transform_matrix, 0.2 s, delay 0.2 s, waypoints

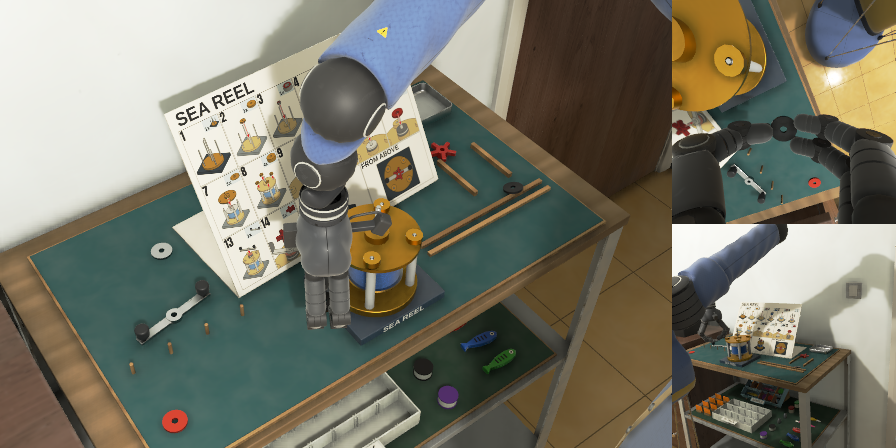R 593 85 118, 1 0 -100, -79 61 0, 22, tips 0 -25 159, 15 21 161, -15 18 160. Base. Camera 54 594 1039, 49 -49 -72, -70 -72 1
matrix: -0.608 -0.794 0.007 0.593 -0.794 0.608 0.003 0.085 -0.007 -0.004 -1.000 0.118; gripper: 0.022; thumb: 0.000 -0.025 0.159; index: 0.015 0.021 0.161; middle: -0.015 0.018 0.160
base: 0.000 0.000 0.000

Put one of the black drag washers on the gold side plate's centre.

matrix: -0.791 -0.611 0.006 0.599 -0.611 0.791 0.003 0.054 -0.007 -0.002 -1.000 0.193; gripper: 0.007; thumb: 0.000 -0.020 0.157; index: 0.015 0.016 0.159; middle: -0.015 0.016 0.159
base: 0.000 0.000 -0.001
